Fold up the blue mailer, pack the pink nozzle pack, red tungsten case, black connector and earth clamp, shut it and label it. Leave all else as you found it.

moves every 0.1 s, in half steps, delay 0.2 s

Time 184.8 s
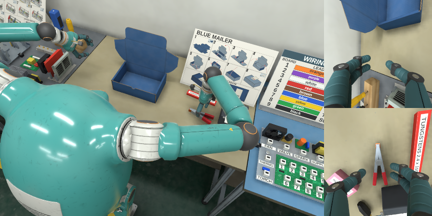C554 R560717411500600500551500586054t500464645i512535646m488535646e574655338 L417687477546574549473564429034t500526645i512475647m488475646e321634419

R503530507
R501538506
R502534501t500504500i500496500m500496500
R500524500t500511500i500489500m500489500
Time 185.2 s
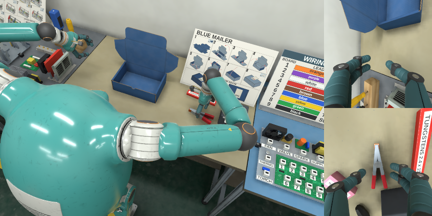C554 R560723412500600500551500586054t500464645i512535646m488535646e574658339 L417687477546574549473564428034t500526645i512475647m488475646e321634419

R500516500t500504500i500497500m500497500
R500508500t500502500i500498500m500498500
Rt500501500i500499500m500499500
Rt500508499i500494499m500493499
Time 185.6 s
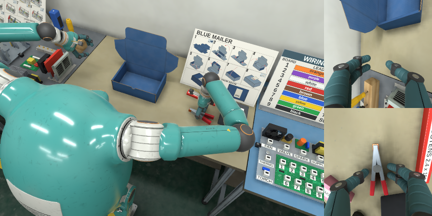C554 R560726412500600500551500586043t500470645i512530646m488530647e573659339 L417687477546574549473564429034t500526645i512475647m488475646e321634419

Rt500503500i500497500m500497500
Rt500504500i500496500m500495500
Rt500504501i500496501m500496501
hold
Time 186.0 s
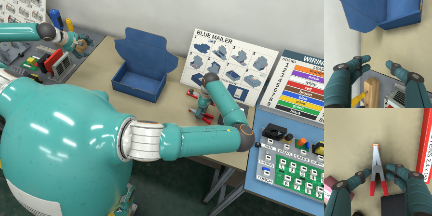C554 R560726412500600500551500586035t500474645i512526646m488526646e573659339 L417687477546574549473564429034t500526645i512475647m488475646e321634419

Rt500504500i500495500m500495500
Rt500505500i500495500m500494500
Rt500501500i500494500m500494500
Ri500495500m500499500
